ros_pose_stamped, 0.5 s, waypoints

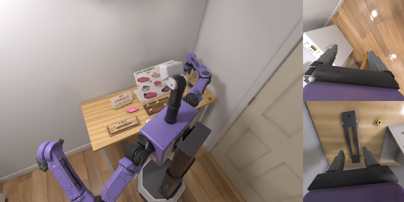R 377 -754 103, 2 -3 -100, 20 98 -2, 56. L 359 588 286, 26 31 -91, -88 -32 -36, 94. Base. Camera -181 445 1142, 42 -50 -76, -73 -68 4
right_pose: {position: {x: 0.3770, y: -0.7541, z: 0.1035}, orientation: {x: 0.099, y: 0.995, z: -0.012, w: 0.011}}
right_gripper: {position: 0.0564}
left_pose: {position: {x: 0.3586, y: 0.5882, z: 0.2855}, orientation: {x: -0.812, y: 0.545, z: -0.023, w: 0.207}}
left_gripper: {position: 0.0940}
base: {forward: 0.0000, left: 0.0000, turn_left: 0.000}

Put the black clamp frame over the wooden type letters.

right_pose: {position: {x: 0.3695, y: -0.7556, z: 0.0214}, orientation: {x: 0.118, y: 0.993, z: -0.001, w: -0.001}}
left_pose: {position: {x: 0.3587, y: 0.5885, z: 0.2853}, orientation: {x: -0.812, y: 0.545, z: -0.023, w: 0.206}}
base: {forward: -0.0001, left: 0.0000, turn_left: 0.000}
